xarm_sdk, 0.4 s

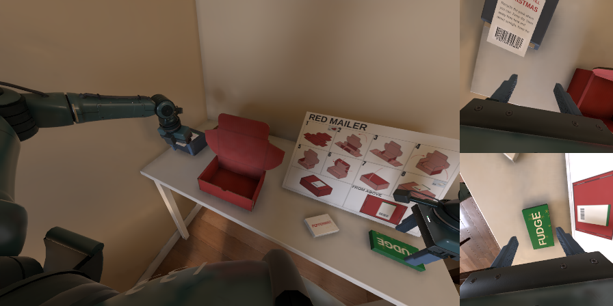R 384 -386 65, -1 0 -100, 97 -22 -1, 77. L 536 343 105, 21 -3 -98, -8 -100 1, 74. Base. Camera 111 23 508, 73 21 -65, 27 -96 0
right.set_servo_cartesian([384.0, -385.5, 64.8, -179.6, 0.1, 77.1])
right.set_gripper_position(596)
left.set_servo_cartesian([535.9, 342.9, 104.9, 179.5, -12.1, -4.7])
left.set_gripper_position(575)
base.move(0.0, 0.0, 0.0)

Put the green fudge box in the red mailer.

right.set_servo_cartesian([390.1, -394.0, 37.8, -180.0, -0.2, 76.6])
left.set_servo_cartesian([535.9, 343.0, 104.7, 179.5, -12.1, -4.7])
